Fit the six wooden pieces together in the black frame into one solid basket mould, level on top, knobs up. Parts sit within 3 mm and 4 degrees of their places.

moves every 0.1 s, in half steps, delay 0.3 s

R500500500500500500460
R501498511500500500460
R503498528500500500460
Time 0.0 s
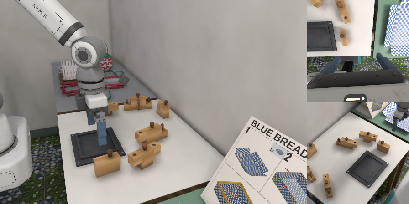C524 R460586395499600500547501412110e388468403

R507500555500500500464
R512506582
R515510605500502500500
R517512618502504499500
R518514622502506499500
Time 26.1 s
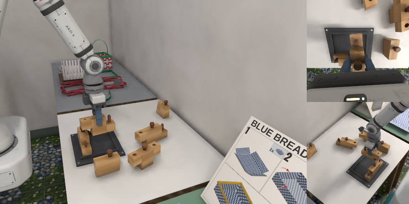C524 R446609448500600500546501411035e401473422

R500504500
hold
hold
R498500501502502499500
R496504502500502500500
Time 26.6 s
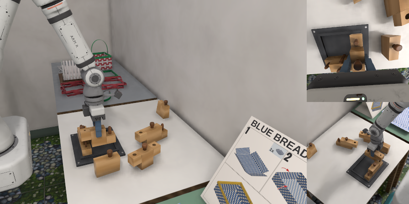C524 R447617444499600499541500409035e408476424

R496506502
R498508501
R498510501
R498510501
R498510501
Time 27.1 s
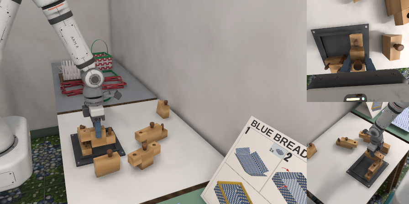C524 R446618444499600499540500408035e408476425

R498510501
R498510501
R498510501
R500510500
R500510500
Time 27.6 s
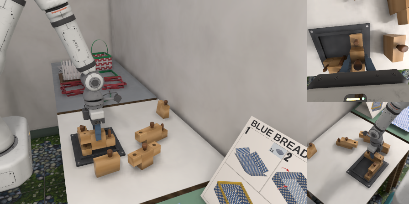C524 R446621444499600499540500408035e411478426

R500510500
R498510501
R500510500
R502510499
R502510499
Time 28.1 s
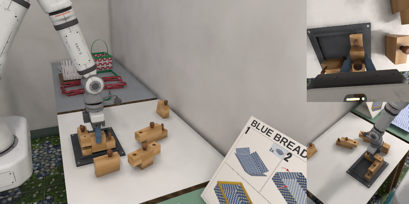C524 R446625444499600499540500408035e414479427

R501508497
R501506497
R500504500
hold
R500502500
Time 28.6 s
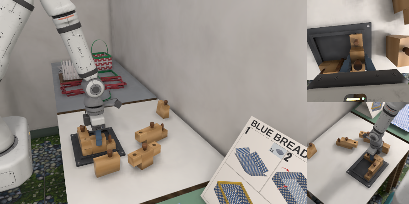C524 R446627444499600499540500408035e416481429

hold
R500498500
hold
hold
hold
hold
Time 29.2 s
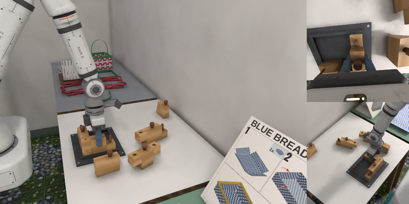C524 R446627444499600499540500408035e417481429

hold
R500500500500500500510
R500500500500500500509
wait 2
R500498500500500500505
R500484500
R500466500
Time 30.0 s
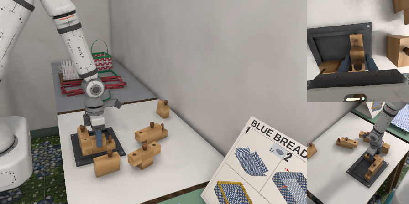C524 R446627444499600499540500408044e417481429

R499444498
R504430500
R529434512500496500500
R557448526500492500513
R584468539500488500500
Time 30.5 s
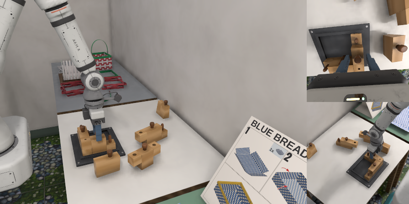C524 R446619444499600499540500408049e411477426

R601484546500482500500
R610498548500478500500
R612508549500476500500
R610514548501476497500
R606516546501478497500
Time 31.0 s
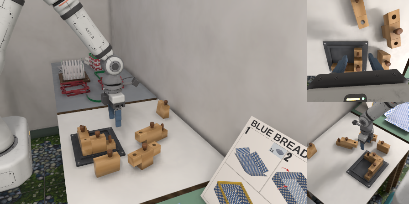C524 R466609453499600500550500414062e410477425

R592518541502482499500
R577518534502488499500
R553516524
R533512514
R515508508
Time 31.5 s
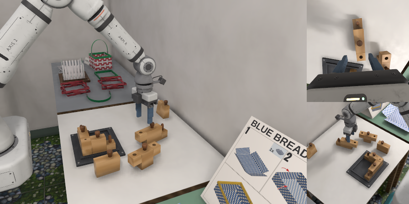C524 R493613466499600500566501425062e429491434

hold
hold
hold
hold
R500516500
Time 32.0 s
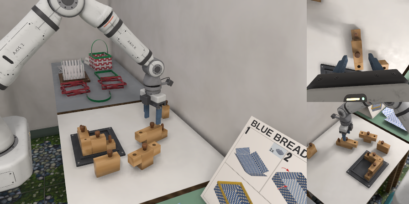C524 R499615469500600500567500426062e434497436

R499536503
R499548503
R501550502
R500544500
R500536500500500500460
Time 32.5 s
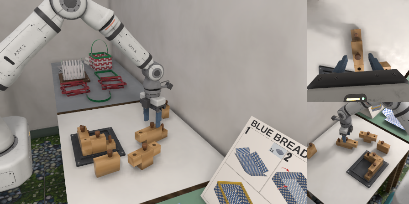C524 R499620469500600500567500426062e436499437

R500524500500500500460
R500514500500500500460
hold
R500500500500500500460
R500498500500500500460
